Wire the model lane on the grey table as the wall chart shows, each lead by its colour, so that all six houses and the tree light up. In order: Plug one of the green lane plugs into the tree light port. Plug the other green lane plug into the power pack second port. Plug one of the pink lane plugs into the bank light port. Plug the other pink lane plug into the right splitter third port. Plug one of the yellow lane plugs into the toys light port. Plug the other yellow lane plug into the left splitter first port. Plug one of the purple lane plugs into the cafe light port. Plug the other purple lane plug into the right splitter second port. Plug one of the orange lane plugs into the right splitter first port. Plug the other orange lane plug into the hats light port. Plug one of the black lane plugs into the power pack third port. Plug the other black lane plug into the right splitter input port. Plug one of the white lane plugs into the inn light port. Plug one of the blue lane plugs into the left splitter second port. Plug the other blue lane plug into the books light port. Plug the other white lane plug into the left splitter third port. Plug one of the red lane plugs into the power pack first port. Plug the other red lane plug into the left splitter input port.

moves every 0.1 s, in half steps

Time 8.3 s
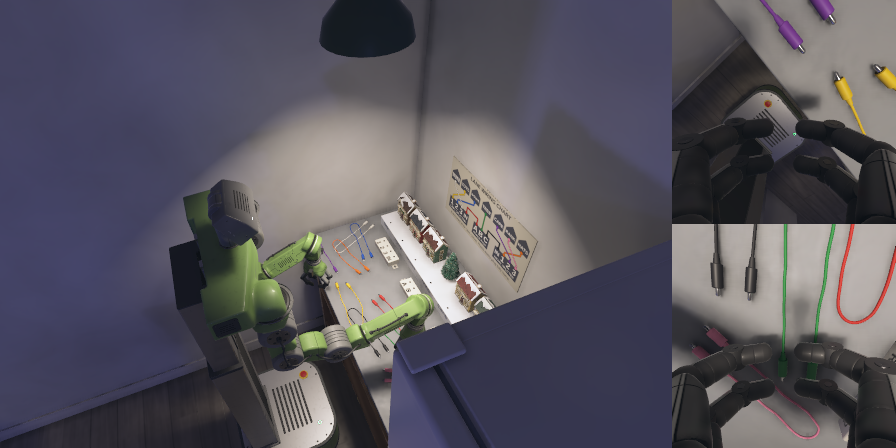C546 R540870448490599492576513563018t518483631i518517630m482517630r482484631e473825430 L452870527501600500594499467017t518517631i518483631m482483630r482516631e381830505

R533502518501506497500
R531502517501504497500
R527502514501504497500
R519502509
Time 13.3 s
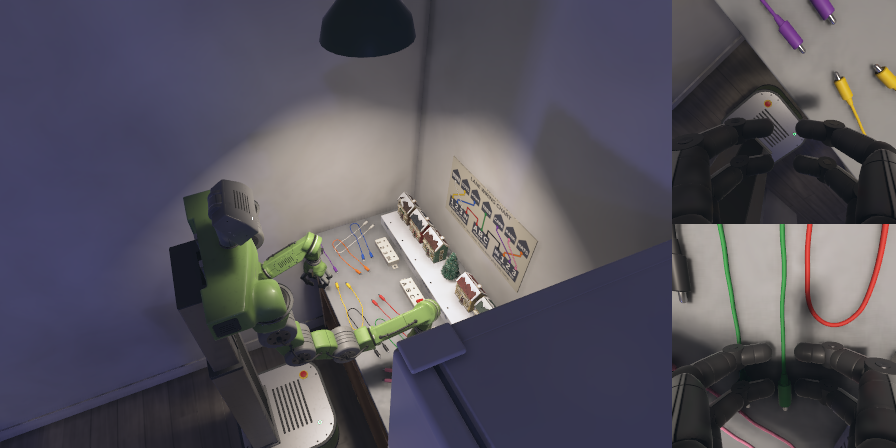C546 R547884451490599493580512559018t518483631i518517630m482517630r482483631e480831433 L452870527501600500594499467017t518517631i518483631m482483630r482517631e381830505

R497500499t500506500i500495500m500495500r500505500
hold
Rt500504500i500495500m500495500r500505500
Rt500503500i500495500m500495500r500505500
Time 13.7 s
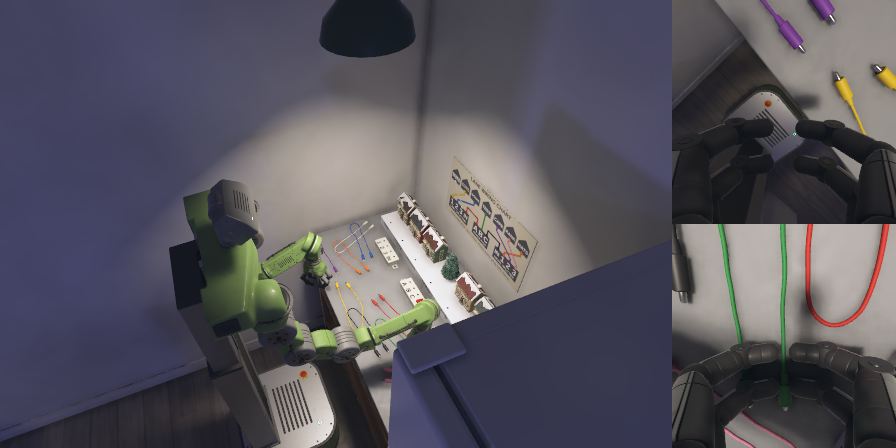C546 R547884451490599493580512559007t518489631i518512630m482513631r482488631e480831433 L452870527501600500594499467017t518517631i518483631m482483630r482517631e381830505

Rt500503500i500495500m500501500r500499500
Rt500503500i500495500m500501500r500499500
R497500499500500500500t500504499i500495500
Rt500504500i500496500
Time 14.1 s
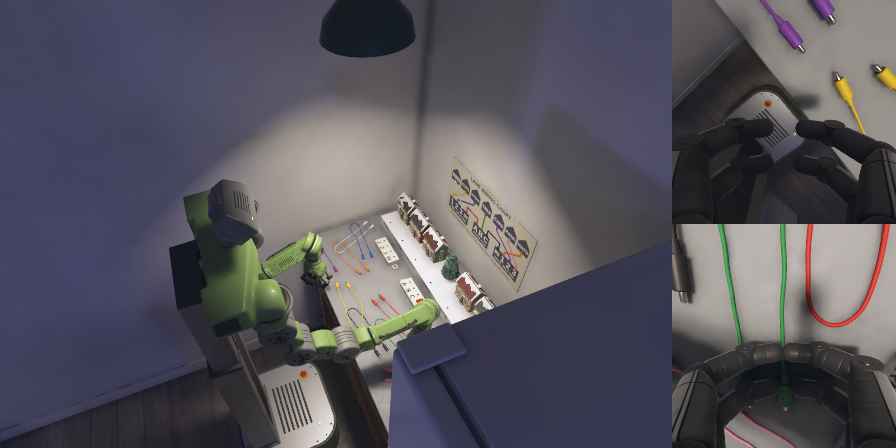C546 R546884451490599492580512559000t518493631i518506631m482513631r482487631e480831433 L452870527501600500594499467017t518517631i518483631m482483630r482517631e381830505

Rt500504500i500495500
Rt500505500i500494500
Rt500503499i500496499
Rt500509493i500486490m500487493r500513493
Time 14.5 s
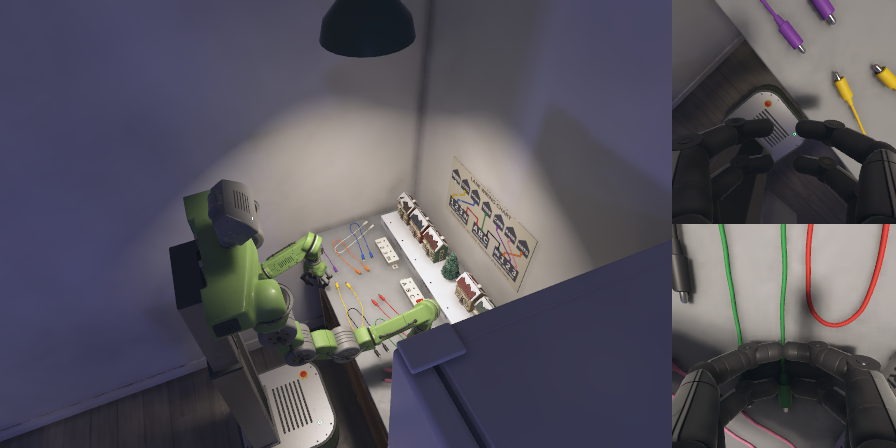C546 R546884451490599492580512559000t518493633i518506633m482513631r482487631e480831433 L452870527501600500594499467017t518517631i518483631m482483630r482517631e381830505

Rt500517486i500476480m500476484r500524484
Rt500521481i500470472m500472478r500528478
Rm500472478r500528478
Rt500521481
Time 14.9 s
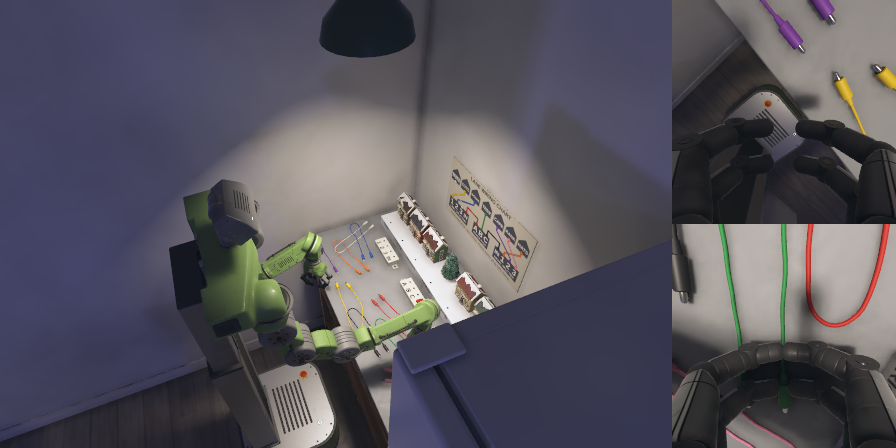C546 R546884451490599493580512559000t518494632i518505632m482511630r482488630e480831433 L452870527501600500594499467017t518517631i518483631m482483630r482517631e381830505

hold
hold
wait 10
R496484498500494500500
R495468496500484500500
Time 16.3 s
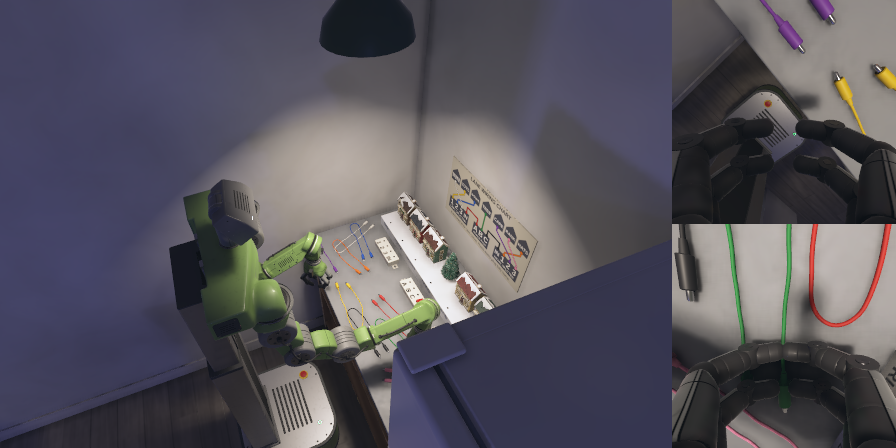C546 R546882451490599492578512562000t518494633i518505632m482511630r482488630e479831433 L452870527501600500594499467017t518517631i518483631m482483630r482517631e381830505

R494454494500466500500
R489450493500446500500
R487452489500430500500
R486458485499422503500
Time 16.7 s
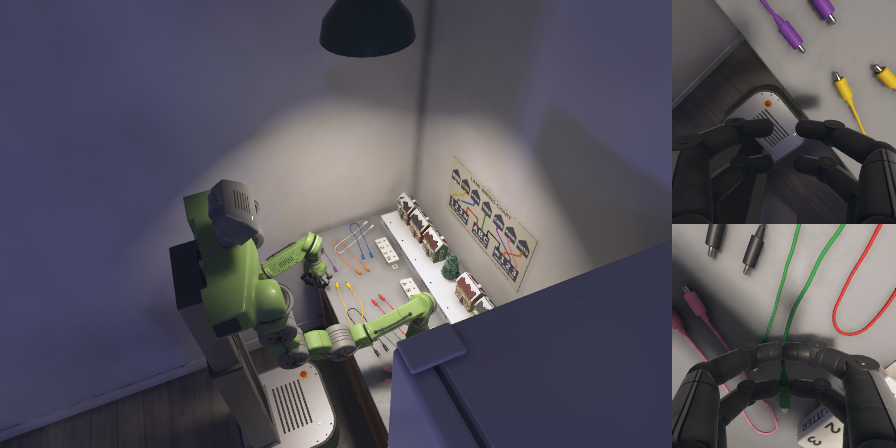C546 R544872449495599489545512589000t518494633i518505632m482511630r482488630e477827432 L452870527501600500594499467017t518517631i518483631m482483630r482517631e381830505

R487464482500418504500
R488466484502416503500
R490470483502414503500
R492472482500414504500
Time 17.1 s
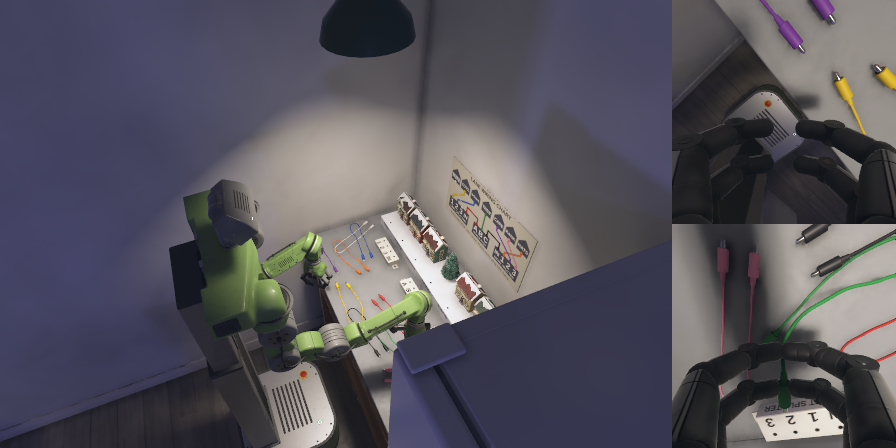C546 R542865445500599489484511598000t518494633i518505632m482511630r482488630e472822430 L452870527501600500594499467017t518517631i518483631m482483630r482517631e381830505

R494472482501414506500
R497474483500414507500
R497476483498414508500
R497476483496414509500
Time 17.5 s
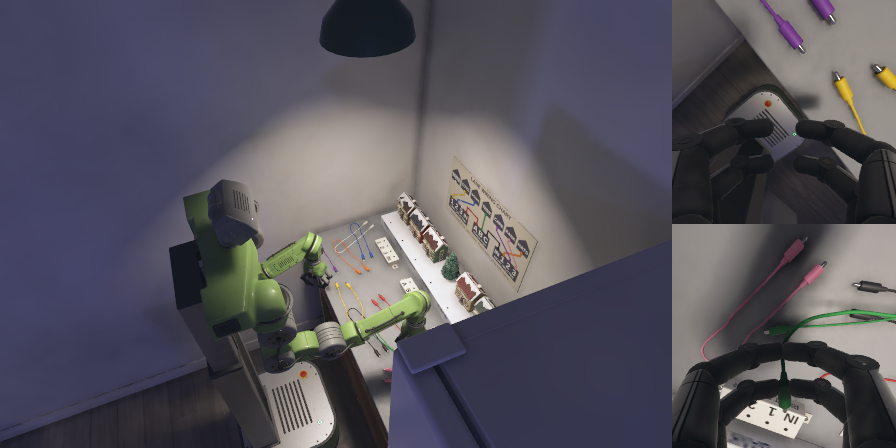C546 R542860441501599489428509569000t519494633i518505632m482511630r482488630e469817428 L452870527501600500594499467017t518517631i518483631m482483630r482517631e381830505

R498474485493416509500e492464498 Le500502500
R497474488491416508500
R498474489488416507500e491482501
R497474490485416506500e490500503
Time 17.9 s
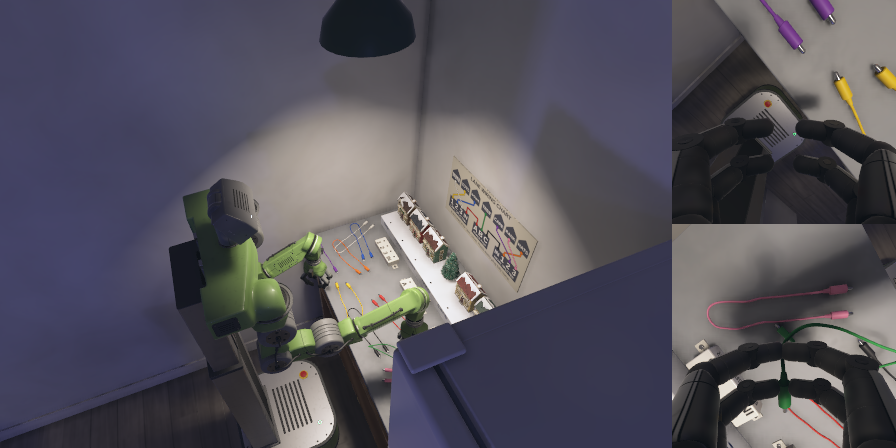C546 R542854439504598483401507513000t519494633i518505632m482511630r482488630e468811428 L452870527501600500594499467017t518517631i518483631m482483630r482517631e381830505

R498468492481416504500r500529478e486508504
R494464494477416500500e478514506
R490456494471418494500m500472478
R484448493468422489500
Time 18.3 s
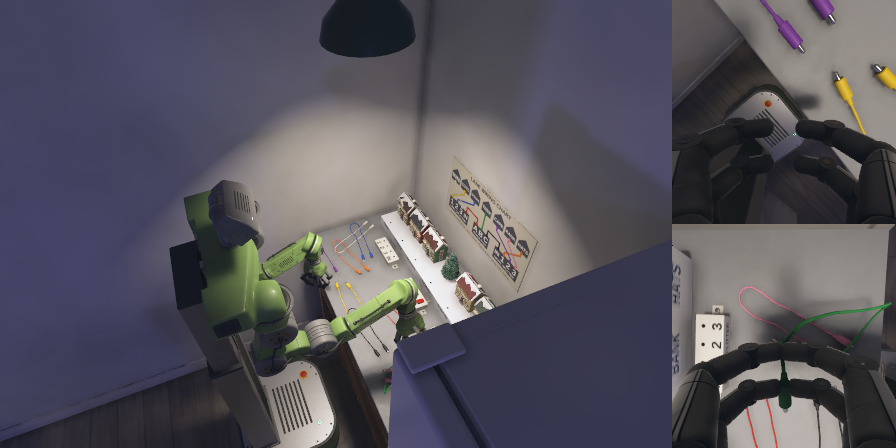C546 R541846437521594472412505452000t518494632i518504631m482511630r482489630e462813428 L452870527501600500594499466017t518517631i518483631m482483630r482517631e381831505

R479432492463428480500
R473418493461434472500i500471475
R467400491460444463500
R465386488460454456500
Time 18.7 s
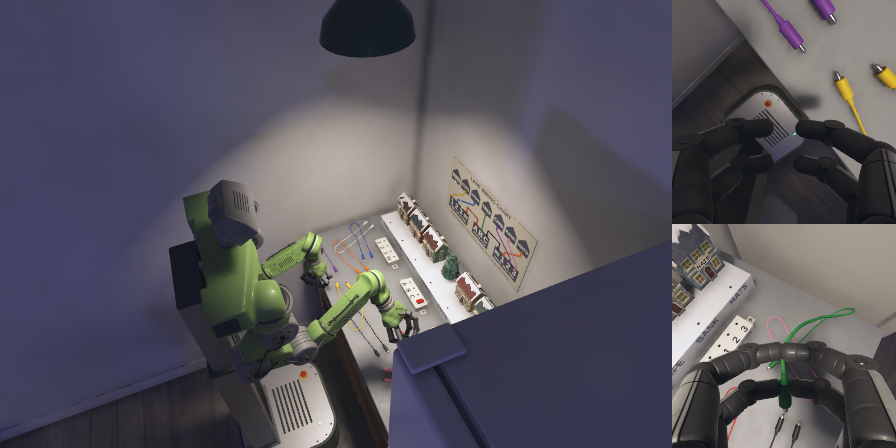C546 R536826435556575465445502417000t518494632i518504631m482511630r482489630e446817425 L452870527501600500594499467017t518517631i518483631m482483630r482517631e381830505

R468378489466468453500i500471474
R471376489472478456500
R477374493477486460500
R480374493480492463500
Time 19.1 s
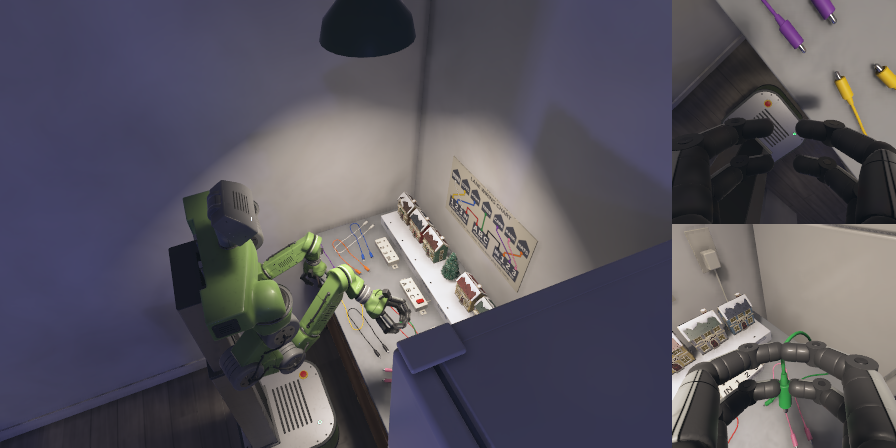C546 R531798433581546464460499409000t518494632i518504631m482511630r482489630e435819419 L452870527501600500594499467017t518517631i518483631m482483630r482517631e381830505

R484376496484494465500
R486378496488496468500
R488382495491498473500
R489394497491500477500
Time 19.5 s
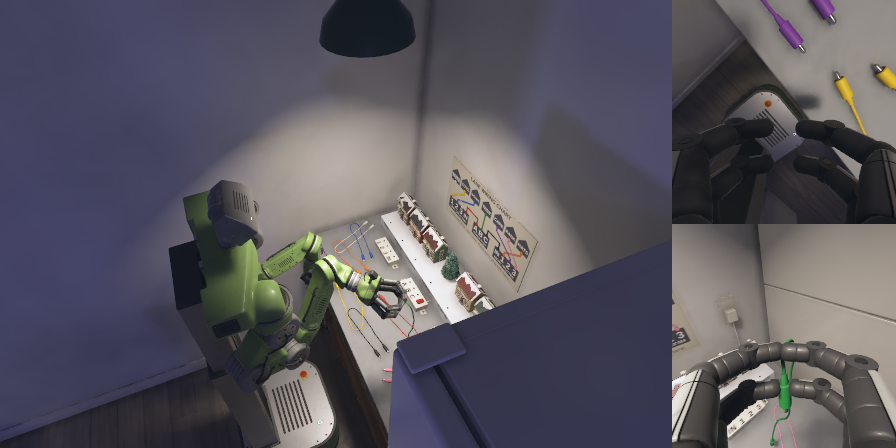C546 R528772432590525463462500407000t518494632i518504631m482511630r482489630e438818422 L452870527501600500594499467017t518517631i518483631m482483630r482517631e381830505

R493420500493500483500
R496448500496500489500
R497474499
hold
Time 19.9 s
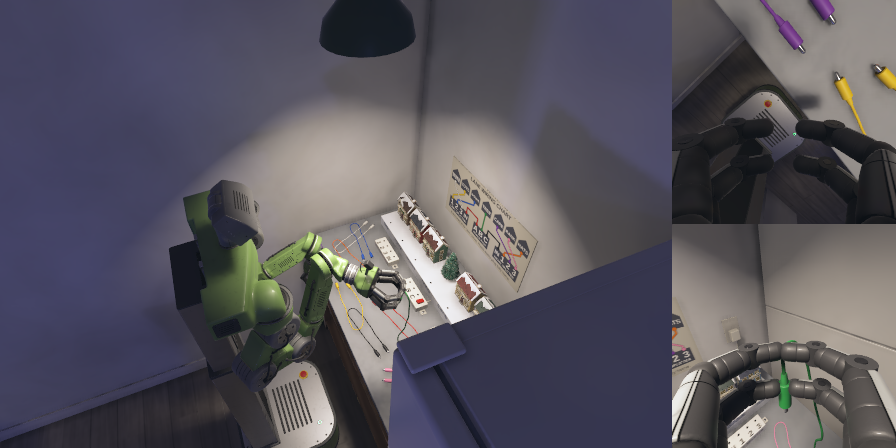C546 R528762432591518463462500407000t518494632i518504631m482511630r482489630e443817427 L452870527501600500594499467017t518517631i518483631m482483630r482517631e381830505

Rt500521481
hold
hold
Re539534540
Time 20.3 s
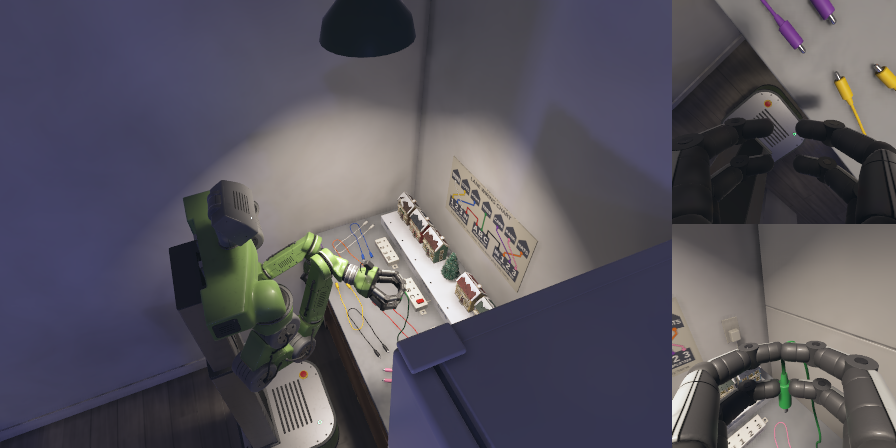C546 R528762432591518463462500407000t519494632i518504631m482511630r482489630e443817427 L452870527501600500594499467017t518517631i518483631m482483630r482517631e381830505

hold
hold
hold
hold
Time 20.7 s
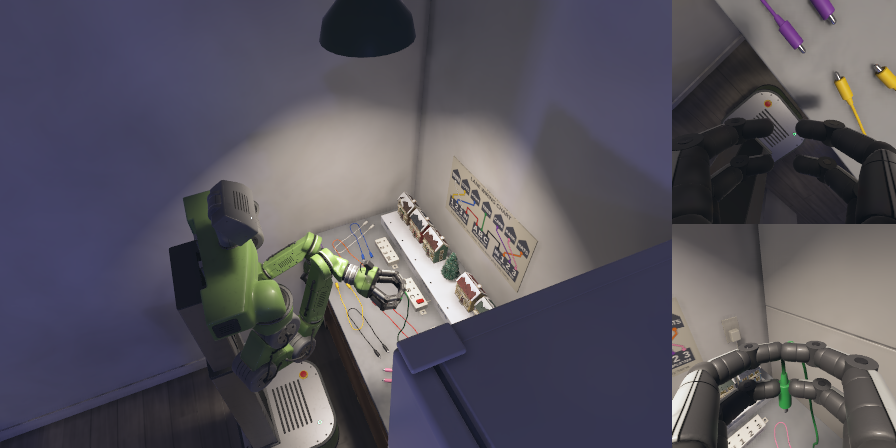C546 R528762432591518463462500407000t519494632i518504631m482511630r482489630e443817427 L452870527501600500594499467017t518517631i518483631m482483630r482517631e381830505

hold
hold
hold
hold
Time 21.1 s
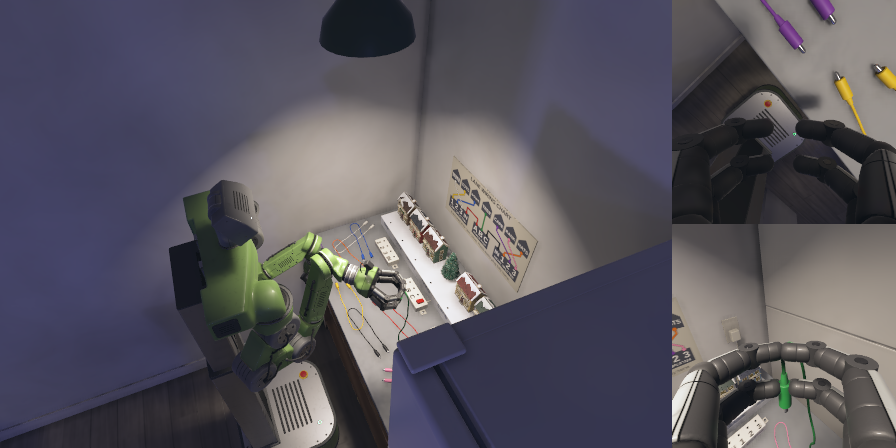C546 R528762432591518463462500407000t519494632i518504631m482511630r482489630e443817427 L452870527501600500594499467017t518517631i518483631m482483630r482517631e381830505

hold
hold
hold
hold
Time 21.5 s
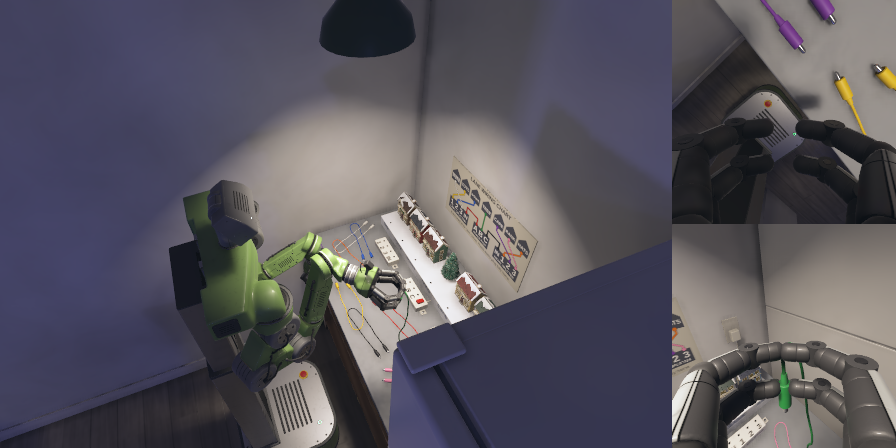C546 R528762432591518463462500407000t519494632i518504631m482511630r482489630e443817427 L452870527501600500594499467017t518517631i518483631m482483630r482517631e381830505

hold
hold
hold
hold
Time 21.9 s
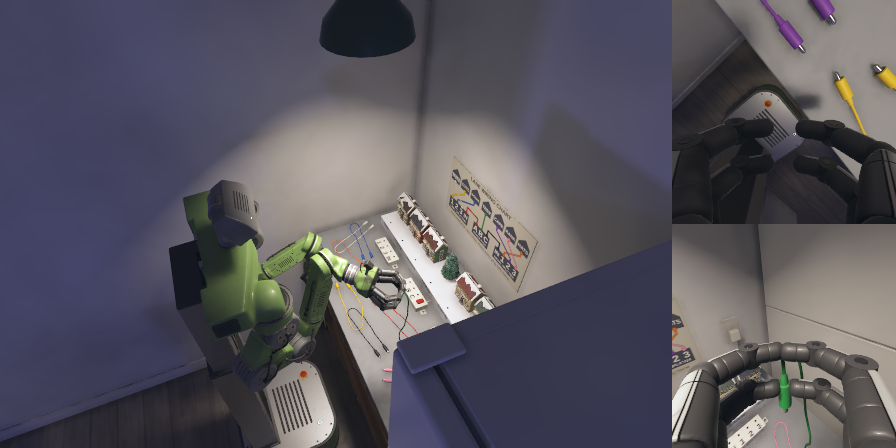C546 R528762432591518463462500407000t519494632i518504631m482511630r482489630e443817427 L452870527501600500594499467017t518517631i518483631m482483630r482517631e381830505

hold
hold
hold
hold
